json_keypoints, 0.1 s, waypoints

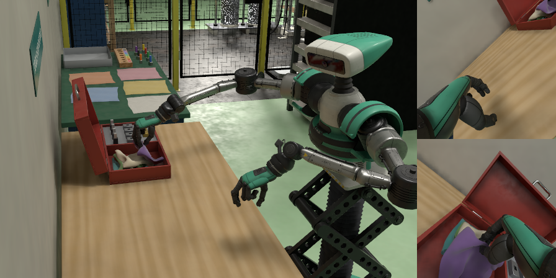R 729 -348 102, 26 -1 -96, 96 0 26, 1, tips 14 31 124, 24 46 124, 6 48 126, -10 43 56, -22 42 51. L 468 228 139, 9 -3 -100, -98 19 -10, 49, tips 15 -15 124, 24 -79 125, 6 -79 125, -10 -40 66, -21 -39 60. Base. Camera 961 1474 951, -25 -88 -41, -96 26 2
{"right": {"points": [697.0, -347.0, 217.8, 718.6, -348.0, 99.3, 738.8, -348.0, 104.9], "thumb": [14.0, 30.9, 123.7], "index": [24.3, 45.9, 124.3], "middle": [6.3, 47.7, 125.5], "ring": [-10.1, 43.0, 55.7], "little": [-21.9, 41.8, 51.0]}, "left": {"points": [457.5, 231.2, 258.9, 434.5, 234.2, 136.1, 502.4, 221.2, 142.7], "thumb": [15.0, -14.7, 124.3], "index": [23.7, -79.1, 125.3], "middle": [6.4, -79.3, 125.4], "ring": [-9.7, -40.2, 66.4], "little": [-20.9, -38.8, 59.6]}, "base": [0.0, 0.0, 0.000]}

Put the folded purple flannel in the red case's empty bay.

{"right": {"points": [725.0, -347.7, 208.0, 749.6, -348.4, 90.2, 768.8, -348.4, 95.9], "thumb": [19.0, 64.3, 108.5], "index": [17.7, 31.3, 116.4], "middle": [4.2, 31.6, 114.9], "ring": [-10.6, 42.6, 55.8], "little": [-21.2, 41.0, 52.1]}, "left": {"points": [457.9, 231.3, 258.5, 434.9, 234.3, 135.7, 502.6, 221.2, 142.3], "thumb": [15.0, -14.0, 124.7], "index": [24.0, -79.6, 125.3], "middle": [6.3, -77.9, 125.0], "ring": [-9.8, -40.0, 65.5], "little": [-21.1, -38.9, 59.2]}, "base": [0.4, 0.5, 0.000]}
